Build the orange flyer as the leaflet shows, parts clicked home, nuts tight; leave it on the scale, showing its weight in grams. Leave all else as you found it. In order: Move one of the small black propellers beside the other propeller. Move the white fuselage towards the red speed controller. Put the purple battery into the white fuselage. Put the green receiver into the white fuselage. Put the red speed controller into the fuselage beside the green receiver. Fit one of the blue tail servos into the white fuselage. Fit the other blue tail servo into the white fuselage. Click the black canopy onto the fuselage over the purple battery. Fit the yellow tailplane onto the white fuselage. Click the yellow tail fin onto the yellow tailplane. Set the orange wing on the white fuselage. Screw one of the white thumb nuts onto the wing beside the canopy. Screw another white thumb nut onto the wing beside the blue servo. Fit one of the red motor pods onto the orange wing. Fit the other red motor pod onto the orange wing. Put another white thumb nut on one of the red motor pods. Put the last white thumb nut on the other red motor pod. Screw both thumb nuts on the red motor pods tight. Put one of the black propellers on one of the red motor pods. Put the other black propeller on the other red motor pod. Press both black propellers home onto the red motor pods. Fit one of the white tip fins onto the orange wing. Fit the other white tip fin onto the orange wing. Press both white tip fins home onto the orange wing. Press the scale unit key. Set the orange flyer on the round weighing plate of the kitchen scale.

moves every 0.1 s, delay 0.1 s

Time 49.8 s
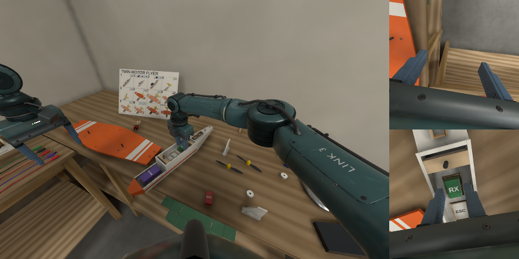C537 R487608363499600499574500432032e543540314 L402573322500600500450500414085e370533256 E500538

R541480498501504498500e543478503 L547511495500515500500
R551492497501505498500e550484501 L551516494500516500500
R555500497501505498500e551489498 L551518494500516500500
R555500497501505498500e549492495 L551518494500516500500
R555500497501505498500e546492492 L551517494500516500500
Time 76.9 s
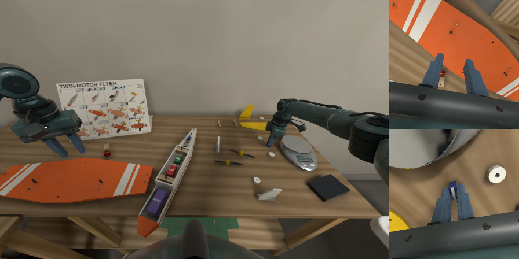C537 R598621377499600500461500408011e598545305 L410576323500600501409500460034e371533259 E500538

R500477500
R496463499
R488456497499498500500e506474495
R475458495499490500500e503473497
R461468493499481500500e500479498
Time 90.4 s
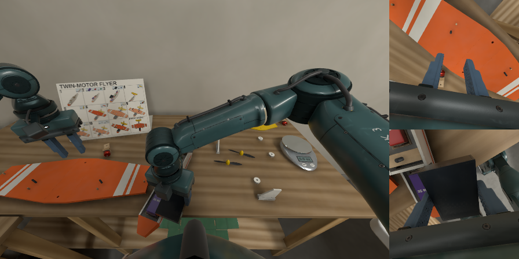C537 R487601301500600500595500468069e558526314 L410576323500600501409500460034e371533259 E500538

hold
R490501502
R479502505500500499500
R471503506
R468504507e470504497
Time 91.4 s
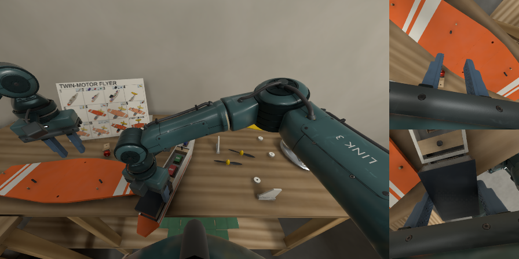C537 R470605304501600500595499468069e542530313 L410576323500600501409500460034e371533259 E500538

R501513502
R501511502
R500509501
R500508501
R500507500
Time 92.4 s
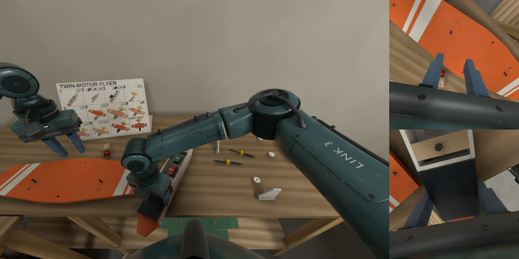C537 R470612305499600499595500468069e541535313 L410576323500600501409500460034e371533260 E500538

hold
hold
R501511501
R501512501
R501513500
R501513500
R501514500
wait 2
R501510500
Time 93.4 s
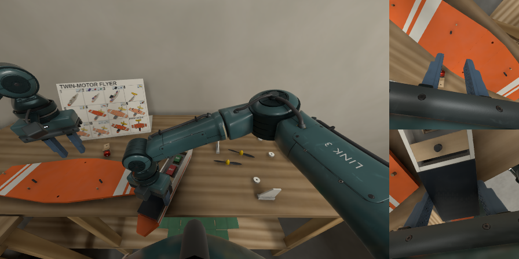C537 R469613306499600499595501468069e541535314 L410576323500600501409500460034e371533260 E500538

R501507500500500498515
R501506500
R500505500
hold
R500498500
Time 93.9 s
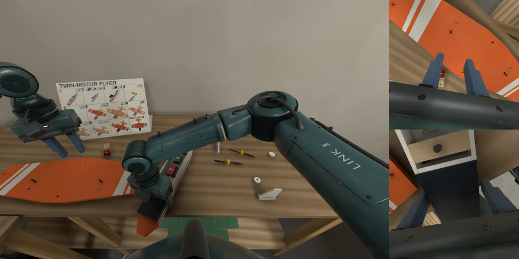C537 R470614305500600499595499468084e541536313 L410576323500600501409500460034e371533259 E500538

R500489501e502491500
R503479501e505485500
R518475503500502500500e518480502
R534477505500505500500e535482504
R545479508500507500500e545482503
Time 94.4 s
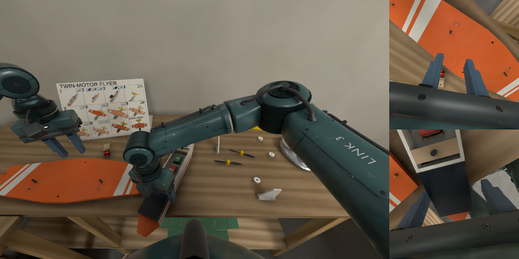C537 R475606306501600499594499466084e544531313 L410576323500600501409500460034e371533259 E500538

R549482508500507500500e551487501
R551484508500507499500e551487497
R551484508500508499500
R551484508500508499500
R551483508500508500500
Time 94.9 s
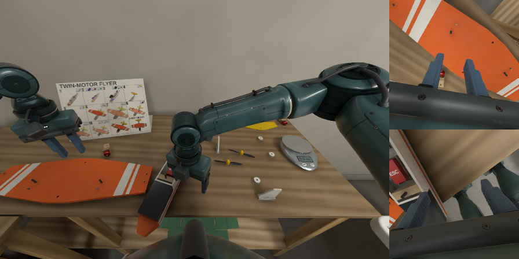C537 R500597311501600500589499454084e570523313 L410576323500600501409500460034e371533259 E500538

R551484508499507500500e551491482
R550484508499507500500
R550484509500507499500
R551484509500508499500
R550483508500508499500
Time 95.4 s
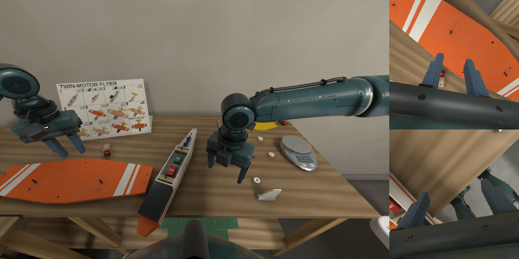C537 R527589315501600500582499443084e597520303 L410576323500600501409500460034e371533259 E500538

R550483508500507500500e539498467
R550484508500507500500
R550484509500508499500
R547485509500507499500
R543486508500506500500
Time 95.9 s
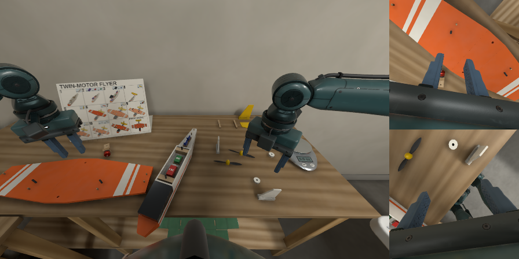C537 R554580320501600500573499432084e617520286 L410576323500600501409500460034e371533259 E500538

R535488506500505500500
R527491504500504499500
R518495503500503499500
R510497502
R505498501
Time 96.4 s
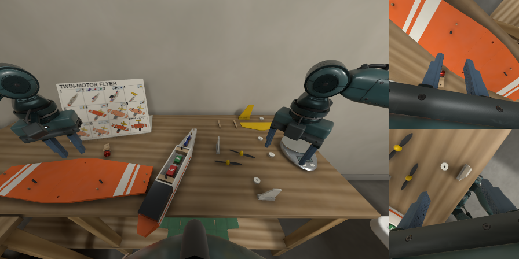C537 R569575323501600500568499426084e626523275 L410576323500600501409500460034e371533259 E500538

hold
hold
hold
B500499502
B498497508
B496494518
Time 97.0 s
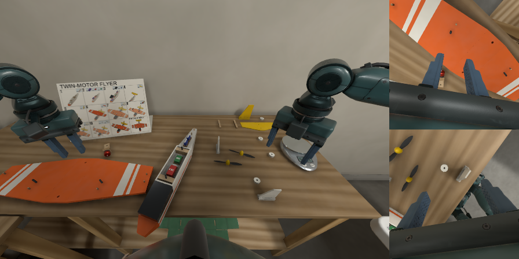C537 R569575323502600500567499426084e626524274 L410576323500600501409500460034e371533260 E500538

B494490528
B493486537
B491483545
B489481553
B488478560
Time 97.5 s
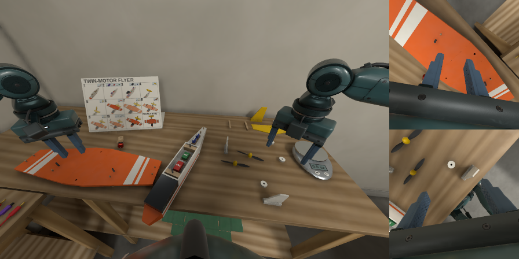C538 R569575323502600500568499426084e626523273 L410576323500600501409500460034e371533262 E500538

B487475566
B487473572
B486472577
B485471581
B484469583
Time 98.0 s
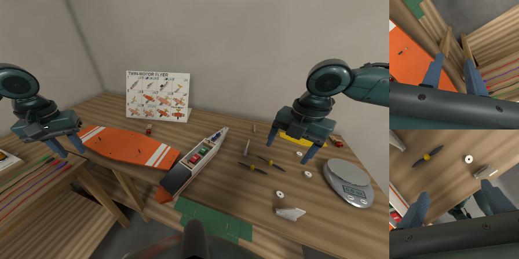C537 R569575323502600500568499426084e626523272 L410576323500600501409500460034e371533264 E500538

R500500500 B484468584
Re499495499 B484468585
B485469584
B485470582
B485471579
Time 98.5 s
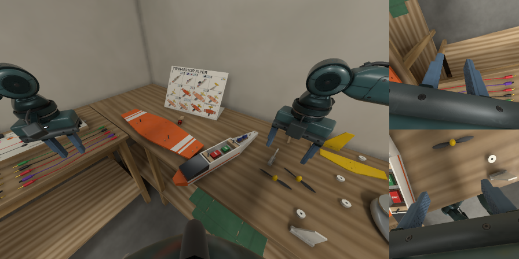C537 R569575323502600500568499426084e626522272 L410576323500600501409500460034e371533264 E500538

B486472576
B487474571
B488477564
B489479557
B490482550
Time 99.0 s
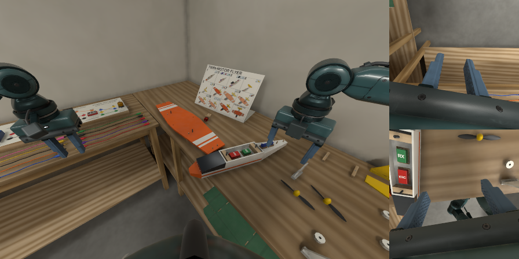C537 R569575323502600500568499426084e626522273 L410576323500600501409500460034e371533263 E500538

B492485542
B493488533
B495492523
B497495514
hold
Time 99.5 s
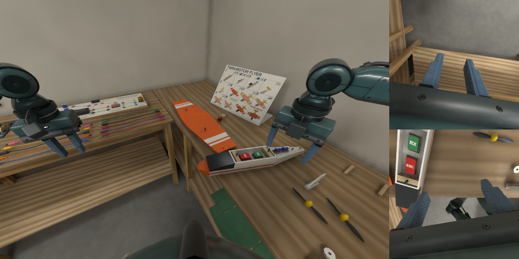C537 R569575323502600500568499426084e626522274 L410576323500600501409500460034e371533260 E500538

hold
hold
hold
R501489499
R505480498500501500516
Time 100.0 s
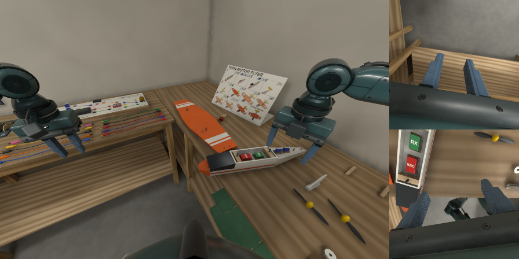C537 R569574323502600500568499426084e626522274 L410576323500600501409500460034e371533259 E500538

R520487493500508500500
R537501487500516500500
R548512483500521501500
R550516482500521501500
R549518481500521500500
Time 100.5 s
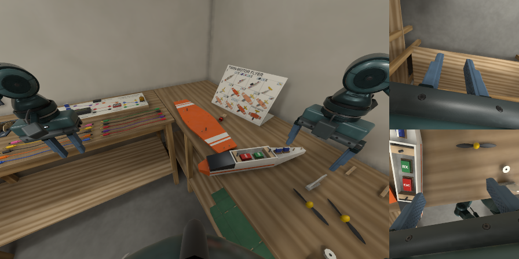C537 R585573317501600500549500413100e632527263 L410576323500600501409500460034e371533259 E500538

R549518482500521500500
R550518482500521500500
R550518482500521500500
R549517483500521500500
R549517483500521500500e498520468
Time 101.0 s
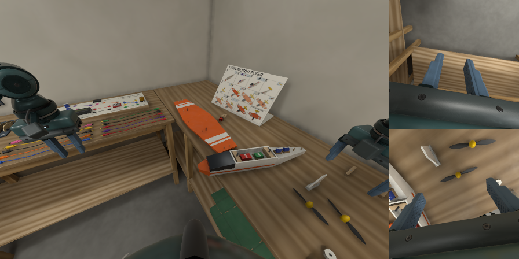C537 R612582308500600500512500401100e637540241 L410576323500600501409500460034e371533259 E500538

R550518483500521500500e497519472
R550518483500521500500e496517475
R550518482500521500500
R549517483500521500500
R550517483500521500500
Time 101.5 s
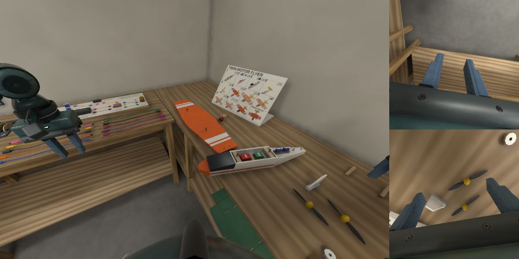C537 R638591298500600500474500403100e636549226 L410576323500600501409500460034e371533259 E500538

R550517483500521499500e497506489
R550518483500521499500e498506494
R550518484500521500500e499503498
R551518483500521500500e500500501
R551517483500521499500e501498504
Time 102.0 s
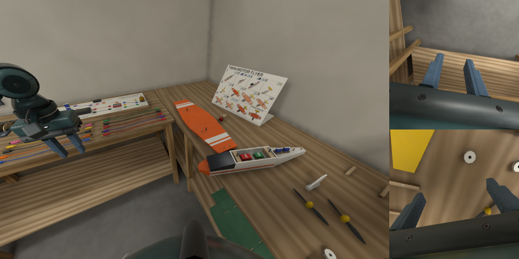C537 R665600289499600500440499420100e634552221 L410576323500600501409500460034e371533259 E500538

R550517483500521499500e503497510
R549517484500521500500
R545516486500520500500
R539515489500517499500
R525514494501510499500
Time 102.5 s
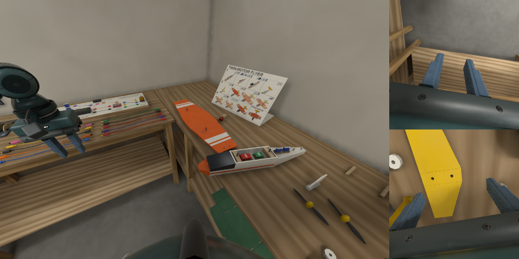C537 R690609280499600500415499448100e636549227 L410576323500600501409500460034e371533259 E500538

R511514498501504499500
R503509500
hold
hold
hold
hold
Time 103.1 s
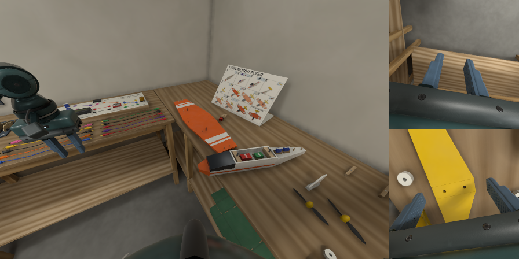C537 R694614278500600500412500453100e637547232 L410576323500600501409500460034e371533259 E500538

R502507499
R504514498
R504517498499500500500
R502517499e502493512
R501514500e501492510
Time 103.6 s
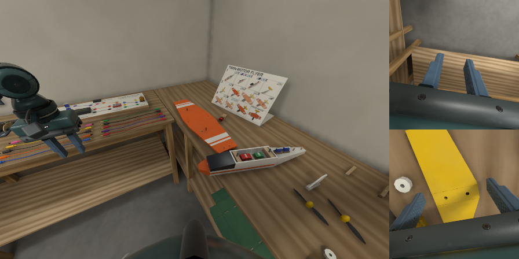C537 R696619278500600500412500453100e637546234 L410576323500600501409500460034e371533259 E500538

R500511500
R500506500
R500503500
hold
R500503500500500501485
hold
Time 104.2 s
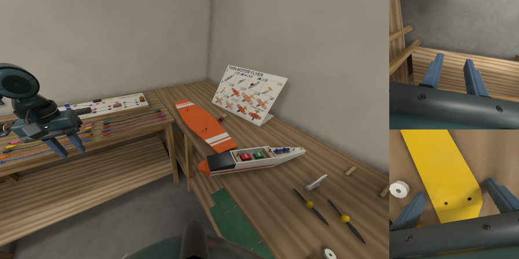C537 R696623278501600500412501453099e638544238 L410576323500600501409500460034e371533260 E500538

hold
hold
R498503498499500501493
hold
hold
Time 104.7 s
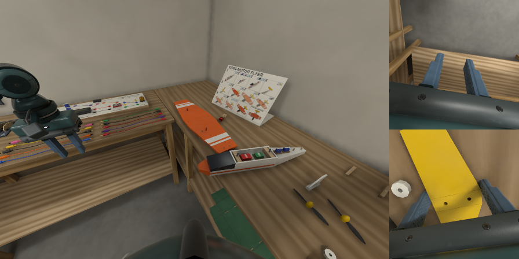C537 R697623278501600500412501453081e637544238 L410576323500600501409500460034e371533259 E500538

hold
R497492499
R495482502
R486476514500501501497
R475478526500503500490
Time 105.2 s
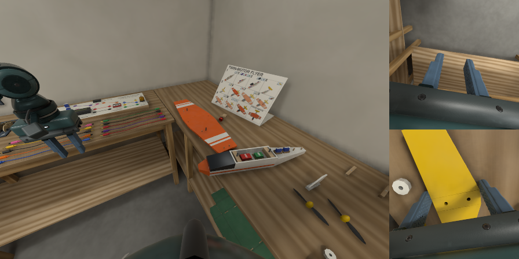C537 R695619278500600499412500453078e637544235 L410576323500600501409500460034e371533259 E500538

R468483535500504500500
R467487536500504500505
R478493523
R492498508500501501500
hold
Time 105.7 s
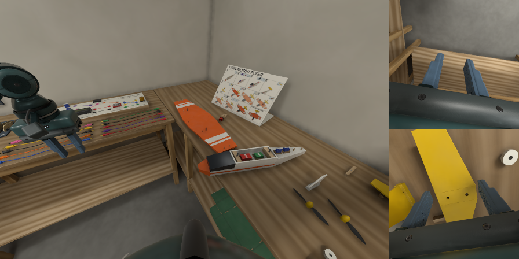C537 R682611293501600500409501458078e637544234 L410576323500600501409500460034e371533259 E500538

hold
hold
R500502499502500501522
R500503498505501501500
R500504498505501502500
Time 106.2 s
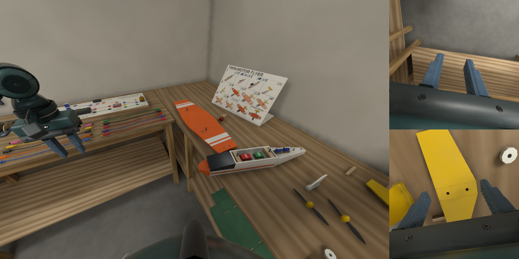C537 R682612293499600502409500458086e637544234 L410576323500600501409500460034e371533259 E500538

R500503499504500502500
hold
R500501500501500500500
R500500500
hold
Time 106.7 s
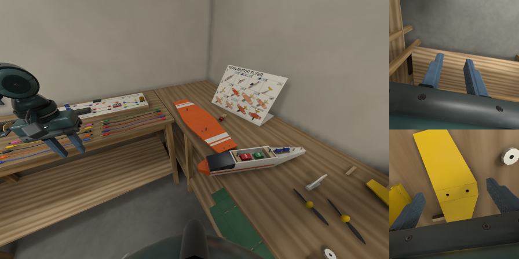C537 R682613293497600507409500459100e637545232 L410576323500600501409500460034e371533259 E500538

R500501500
R500507500
R500514501
R499518501
R499517501
R500514501
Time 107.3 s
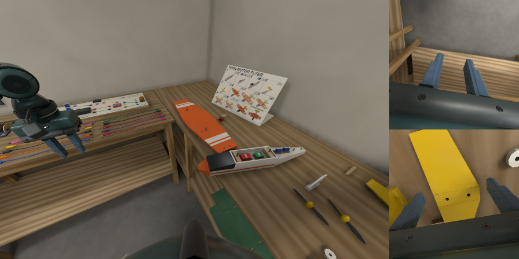C537 R682618293497600507409500459100e637545233 L410576323500600501409500460034e371533259 E500538

R500511501
hold
R500502500
hold
R500500500500500500486
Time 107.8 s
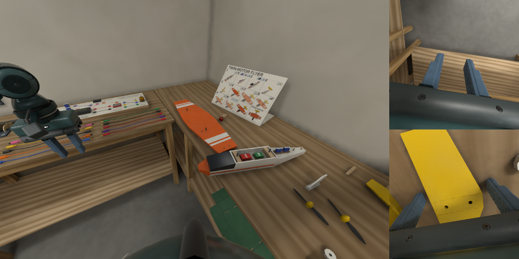C537 R681622293498600507409500459100e637544235 L410576323500600501409500460034e371533259 E500538

hold
hold
hold
R500500500500500500494
hold
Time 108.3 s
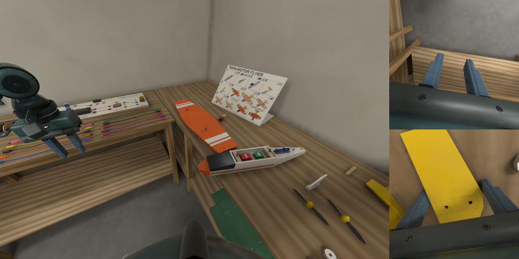C537 R681622293498600507409500459086e637544235 L410576323500600501409500460034e371533259 E500538

hold
R500500500500500500497
R500500500500500500490
hold
R500500500500500500505
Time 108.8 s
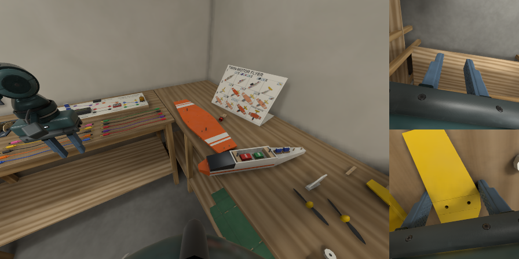C537 R682622293498600507409501459074e637544235 L410576323500600501409500460034e371533259 E500538

hold
hold
hold
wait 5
R499489501
R497479503
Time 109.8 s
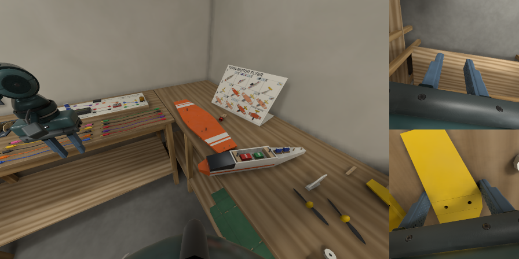C537 R681622293498600506409500459080e637544235 L410576323500600501409500460034e371533259 E500538

R487475514500502500500
R475478527499504500500
R467482537498504500500
R465485539498504500500
R464487540499504500500
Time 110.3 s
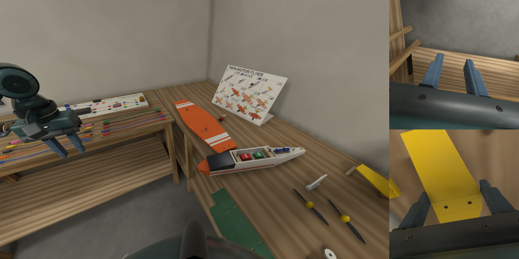C537 R671611305498600505407500463080e637543236 L410576323500600501409500460034e371533259 E500538

R464487540499505500500
R464486540499505500500
R464486540499504500500
R464486540499504500500
R464487540499504500500
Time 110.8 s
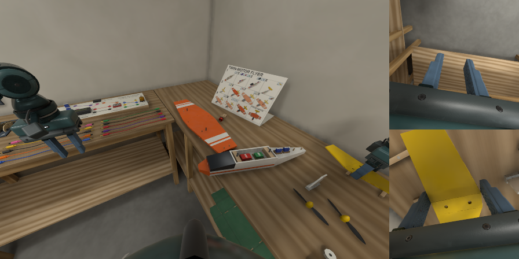C537 R652604326498600504404500471080e636539250 L410576323500600501409500460034e371533259 E500538

R465486540499505500500
R465486540499505500500
R464486540499504500500e483487540
R464487540499504500500
R468488537500504500500
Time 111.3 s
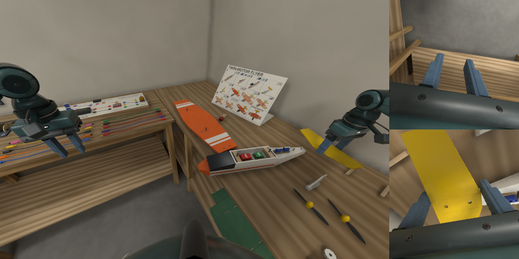C537 R633597347498600502402499479080e630533270 L410576323500600501409500460034e371533259 E500538

R473492531500504500500
R483500520
R492509509
R498509502
R500504500500500500500
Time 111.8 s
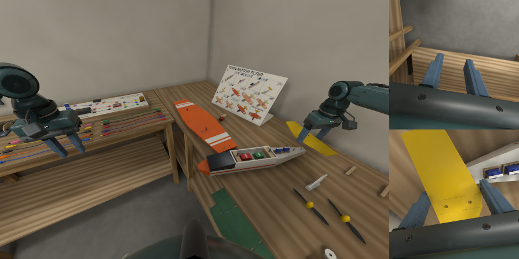C537 R623597359498600502401499483080e622532283 L410576323500600501409500460034e371533259 E500538

hold
hold
R496504493500500499500
R492509487499501499500
R493514487499501499500
R496516492
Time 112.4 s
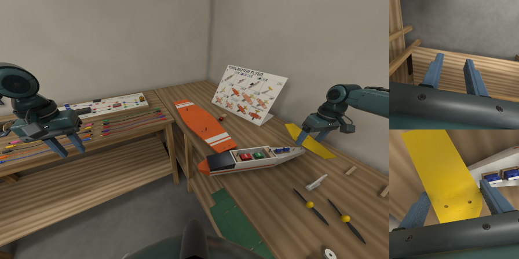C537 R621599356499600501401499484080e623532281 L410576323500600501409500460034e371533259 E500538

R498516497
R499514499e499501502
R500511500
R500507501
R500505500
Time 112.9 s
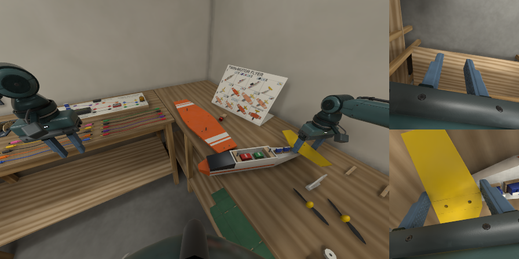C537 R620606354500600501401500484080e624534281 L410576323500600501409500460034e371533259 E500538

R500505500
R500505500
R500506500
R500506500
R500505500500500500509
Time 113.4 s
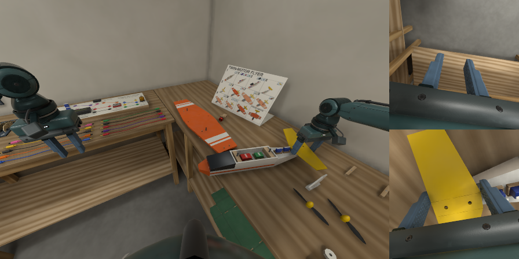C537 R620609354500600501401500484080e624535281 L410576323500600501409500460034e371533259 E500538

R500503501
hold
R500500500
hold
hold
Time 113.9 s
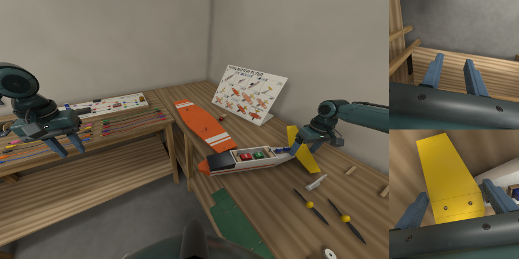C537 R620611354500600501401500484089e624535281 L410576323500600501409500460034e371533259 E500538

hold
hold
hold
hold
hold
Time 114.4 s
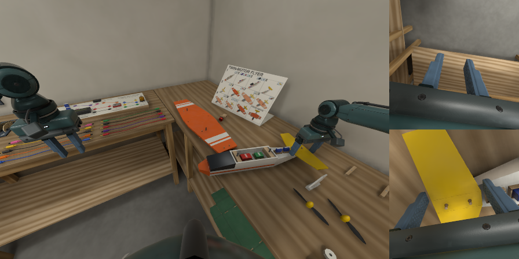C537 R620611354500600501401500484089e624535281 L410576323500600501409500460034e371533259 E500538

R501489500
R505479497499499499469
R519476488495494498500
R535481479491488496500
R547487473488485495500
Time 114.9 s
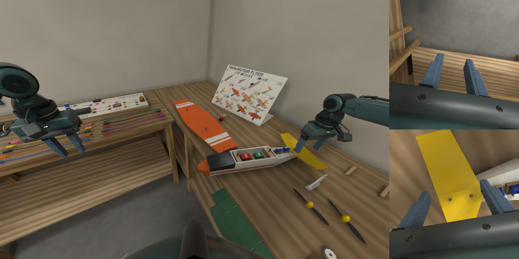C537 R621605353501600500402501482081e625533280 L410576323500600501409500460034e371533259 E500538

R551490471487484495500e502495496
R551491470486483495500
R551490470487483494500
R552491470487483494500
R553490471487483494500
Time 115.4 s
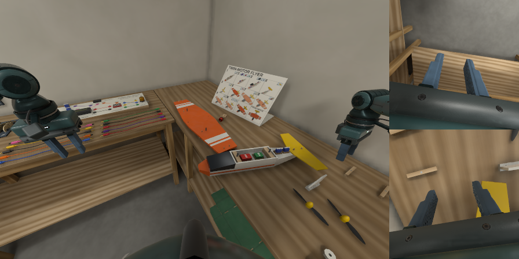C537 R649598337514596478412502453058e626532277 L410576323500600501409500460034e371533259 E500538

R552490472488483492500
R552490472490483490500
R553490472491483489500
R553490473491483488500
R553490474491483488500
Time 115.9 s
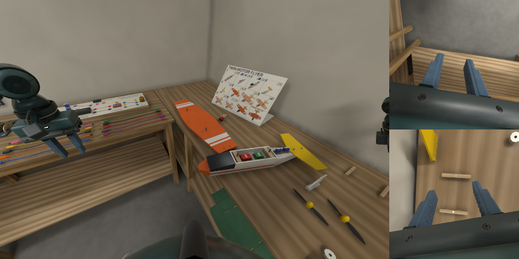C537 R676593322536587467430501428058e629533272 L410576323500600501409500460034e371533259 E500538

R552490475492484489500
R548491477492485490500
R541494480493487491500e507509483
R526502488496491494500e505510488
R512510494498496497500
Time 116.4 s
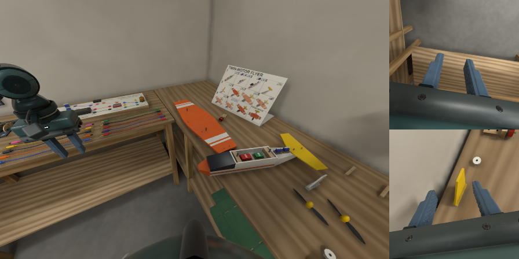C537 R702588310561573468453500412058e633535262 L410576323500600501409500460034e371533259 E500538

R504509499
R501504500
hold
hold
R499510501500503500500
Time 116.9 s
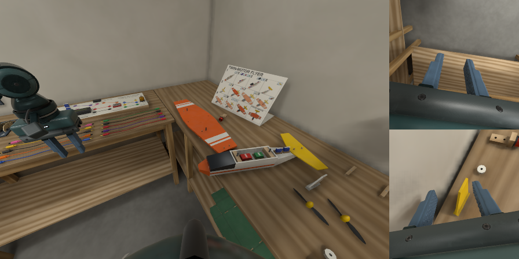C537 R705590308564571469457500410058e634537261 L410576323500600501409500460034e371533259 E500538

R498522501501505500500
R498531501
R500534501
R500536501500500500500
R500536501
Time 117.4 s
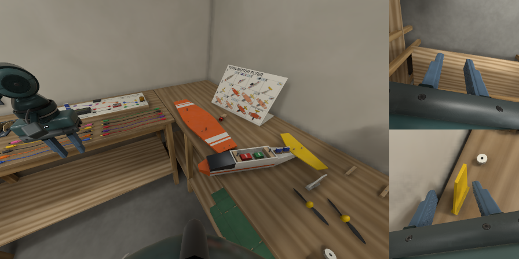C537 R705604308562571467453500412058e632540266 L410576323500600501409500460034e371533260 E500538

R500535501
R500532501
R500525500
R500518500
R500509500
